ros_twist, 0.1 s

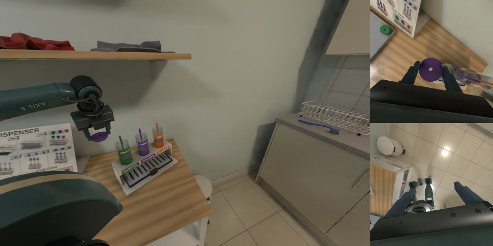R 404 -255 497, 0 0 -100, 0 -100 0, 110. L 261 574 292, 8 42 -91, 99 -17 1, 56. Base. Head 34 27. Camera 105 51 554, 74 50 -45, 56 -83 0

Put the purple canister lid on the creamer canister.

right_twist: {linear: {x: 0.000, y: 0.000, z: 0.000}, angular: {x: 0.00, y: 0.00, z: 0.00}}
right_gripper: {position: 0.110}
left_twist: {linear: {x: 0.138, y: -0.042, z: 0.010}, angular: {x: -0.02, y: -0.03, z: -0.69}}
left_gripper: {position: 0.050}
cmd_vel: {linear: {x: 0.000, y: 0.000}, angular: {z: 0.00}}
head: {pan: 0.00, tilt: 0.00}
